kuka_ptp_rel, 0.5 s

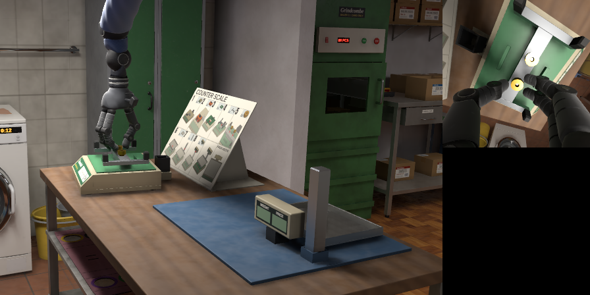R joints 98 -3 -121 88 -59 8 -12, 711 187 119, 0 0 -100, -98 -22 0, 28, tips 0 -26 176, 15 25 178, -15 25 178. Torso joints 891. Base. Camera 44 -1461 493, 53 82 -21, 85 -53 3

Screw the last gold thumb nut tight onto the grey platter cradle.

PTP_REL {A1 6.11, A2 -4.47, A3 -9.53, A4 1.32, A5 11.03, A6 5.42, A7 -51.04}
GRIP(28.7)
SET_torso({t1 1.6})
